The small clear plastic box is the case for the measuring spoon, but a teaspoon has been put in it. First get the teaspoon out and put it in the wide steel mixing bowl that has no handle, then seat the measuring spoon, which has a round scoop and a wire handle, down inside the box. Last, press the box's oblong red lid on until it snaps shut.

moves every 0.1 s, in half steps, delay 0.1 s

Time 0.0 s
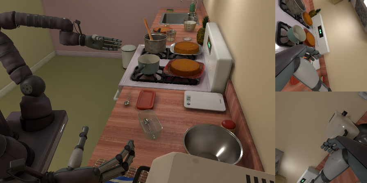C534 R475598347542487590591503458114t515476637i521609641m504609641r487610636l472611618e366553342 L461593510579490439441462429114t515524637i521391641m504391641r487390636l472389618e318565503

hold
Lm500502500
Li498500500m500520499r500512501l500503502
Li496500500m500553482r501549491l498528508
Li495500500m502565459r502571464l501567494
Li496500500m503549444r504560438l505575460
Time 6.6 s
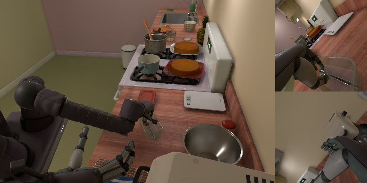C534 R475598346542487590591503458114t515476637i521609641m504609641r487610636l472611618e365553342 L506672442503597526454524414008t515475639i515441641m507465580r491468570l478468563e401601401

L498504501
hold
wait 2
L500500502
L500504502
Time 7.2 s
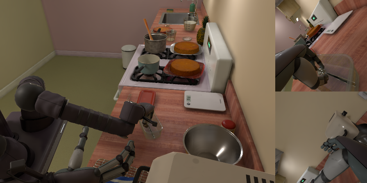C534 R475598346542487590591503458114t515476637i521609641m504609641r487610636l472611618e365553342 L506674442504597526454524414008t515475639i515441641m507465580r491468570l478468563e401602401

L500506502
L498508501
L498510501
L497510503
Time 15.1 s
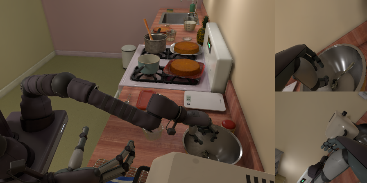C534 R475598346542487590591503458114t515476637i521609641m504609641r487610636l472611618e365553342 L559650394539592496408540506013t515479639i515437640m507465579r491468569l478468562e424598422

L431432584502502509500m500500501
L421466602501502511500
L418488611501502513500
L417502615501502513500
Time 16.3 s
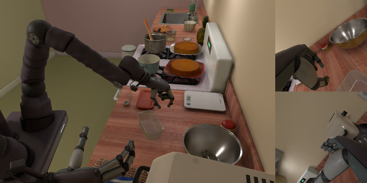C534 R475598346542487590591503458114t515476637i521609641m504609641r487610636l472611618e365553342 L521649446522598498403522511014t515480640i515437640m507465580r491467570l478468562e402559453

L418530611501502513500
L418530613501502513500
L420530614501502513500
L420530614501502513500
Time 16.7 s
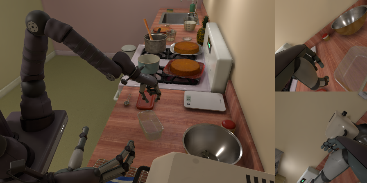C534 R475598346542487590591503458114t515476637i521609641m504609641r487610636l472611618e365554342 L508654464515599498402515512014t515480640i515437640m507465580r491467570l478468562e396554467

L418532611501502513500
L418534611503502513500
L418534611503502513500
L420534612501502513500
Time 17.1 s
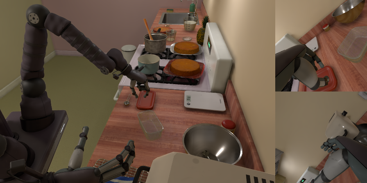C534 R475598346542487590591503458114t515476637i521609641m504609641r487610636l472611618e365554342 L494659482508600499401508513014t515480640i515437640m507465580r491467570l478468562e390552483

L424532604501504513500e454510608
L430530598501502511500e457512594
L442522580502502509500e464510567
L456516561
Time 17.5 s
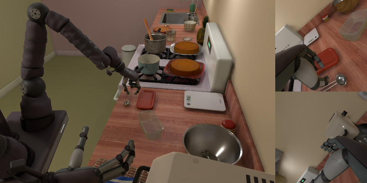C534 R475598347542487590591503458114t515476637i521609641m504609641r487610636l472611618e365554342 L484664497502600500401502515014t515480640i515437640m507465580r491467570l478468562e385553496

L472510538501500504500
L483504518
hold
hold
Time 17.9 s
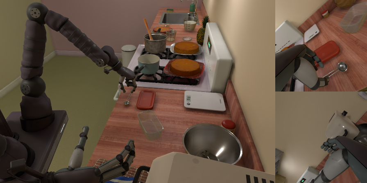C534 R475598347542487590591503458114t515476637i521609641m504609641r487610636l472611618e365554342 L479666503500600500401500515014t515480640i515437640m507465580r491467570l478468562e381554502

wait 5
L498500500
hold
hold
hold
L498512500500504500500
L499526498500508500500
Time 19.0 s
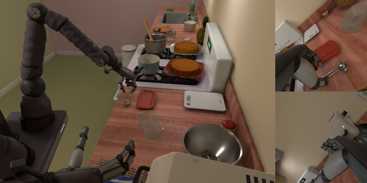C534 R475598347542487590591503458114t515476637i521609641m504609641r487610636l472611618e365554342 L479666503500600500401500515014t515480640i515437640m507465580r491467570l478468562e382554502

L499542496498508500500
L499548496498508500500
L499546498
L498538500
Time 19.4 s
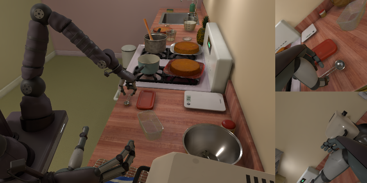C534 R475598347542487590591503458114t515476637i521609641m504609641r487610636l472611618e365554342 L479672502500600500402500519014t515480640i515437640m507465580r491467570l478468562e386556503

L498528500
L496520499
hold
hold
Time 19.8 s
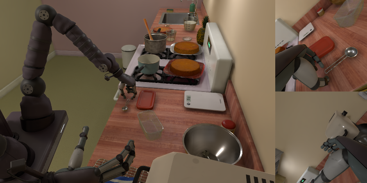C534 R475598347542487590591503458114t515476637i521609641m504609641r487610636l472611618e365554342 L479678502500600500402500520014t515480640i515437640m507465580r491467570l478468562e390557503

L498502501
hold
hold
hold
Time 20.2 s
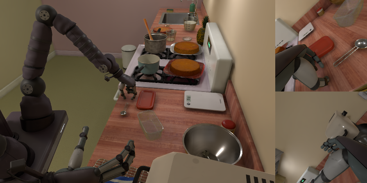C534 R475598347542487590591503458114t515476637i521609641m504609641r487610636l472611618e365554342 L479678502500600500402500520014t515480640i515437640m507465580r491467570l478468562e390557503

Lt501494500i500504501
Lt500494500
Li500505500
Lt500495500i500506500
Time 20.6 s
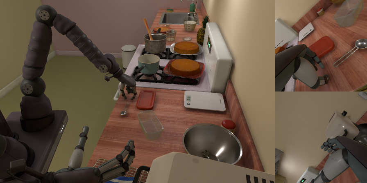C534 R475598347542487590591503458114t515476637i521609641m504609641r487610636l472611618e365554342 L480678502500600500402500520007t515475640i515440641m507465580r491467570l478468562e390557503

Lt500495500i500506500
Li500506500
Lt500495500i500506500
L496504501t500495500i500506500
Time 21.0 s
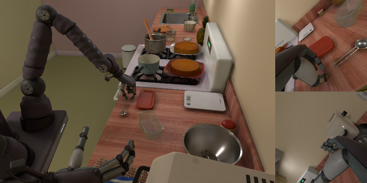C534 R475598347542487590591503458114t515476637i521609641m504609641r487610636l472611618e365554342 L480678502500600500402501520000t515470640i515446641m507465580r491467570l478468562e390557503

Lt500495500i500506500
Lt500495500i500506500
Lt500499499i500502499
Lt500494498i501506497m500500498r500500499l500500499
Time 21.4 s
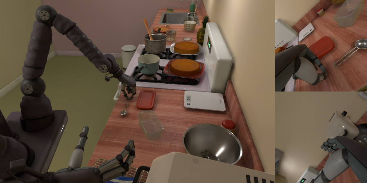C534 R475598347542487590591503458114t515476637i521609641m504609641r487610636l472611618e365554342 L480678502501600500402501520000t515465640i515452641m507465580r491467570l478468562e390557503

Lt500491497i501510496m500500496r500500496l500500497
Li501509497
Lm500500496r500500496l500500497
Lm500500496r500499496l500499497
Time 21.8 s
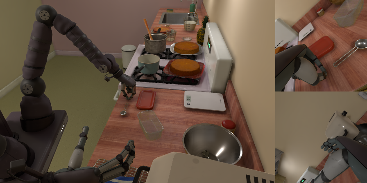C534 R475598347542487590591503458114t515476637i521609641m504609641r487610636l472611618e365554342 L480678502500600500402500520000t515464639i515454640m507465576r491467566l478468559e390557503

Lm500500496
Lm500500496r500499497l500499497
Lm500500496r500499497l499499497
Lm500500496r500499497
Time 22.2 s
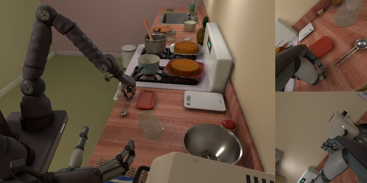C534 R475598347542487590591503458114t515476637i521609641m504609641r487610636l472611618e365554342 L480678502500600500402500520000t515464639i515454640m507464571r491466561l478466555e390557503

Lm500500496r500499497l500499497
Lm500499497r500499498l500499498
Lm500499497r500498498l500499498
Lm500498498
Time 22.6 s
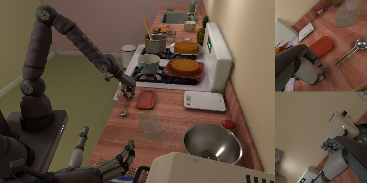C534 R475598347542487590591503458114t515476637i521609641m504609641r487610636l472611618e365554342 L480678502500600500402500520000t515464639i515454640m507463566r491464558l477465552e390557503

hold
Ll500499500
hold
L496494501t500494498i501505497m500501501r500501501l500500501
L496480501t500503500i500495500m500499504r500502505l500502505
L496466493t500513500i500486500m499502511r500503509l500503508
L493454478t500515500i500484500m499502512r500501508l500501507
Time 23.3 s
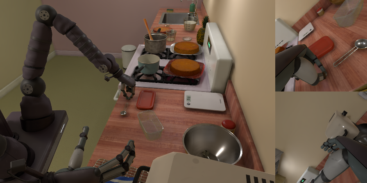C534 R475598347542487590591503458114t515476637i521609641m504609641r487610636l472611618e365554342 L479677502500600500402500520000t515465639i515453640m507462567r491464559l477465554e389557503

L491462463r500501507l500501505
L490476450500498500500t500505500m500501504r500502505l500502503
L489488446
L489494439
